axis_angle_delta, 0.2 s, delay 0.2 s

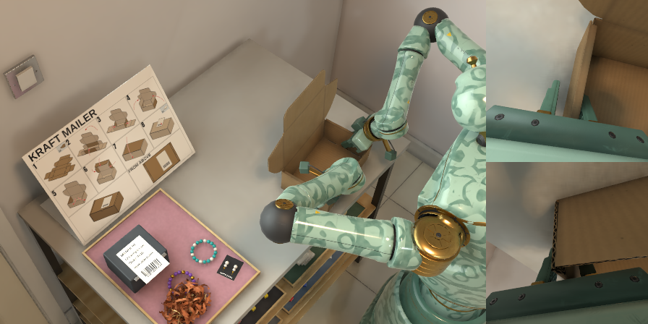R 454 -120 35, 53 -9 -84, 4 100 -9, 30. L 453 123 29, 48 4 -88, 2 -100 -3, 26. Base. Camera 52 969 1463, 34 -48 -81, -81 -59 0

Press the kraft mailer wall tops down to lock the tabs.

right position: 0.1 -0.3 -1.1; rotation: -0.72 0.06 -0.69 0.9; gripper: 2.8
left position: 0.0 0.5 -0.7; rotation: 0.85 0.03 0.52 0.9; gripper: 2.4
base: 0.0 0.0 0.0
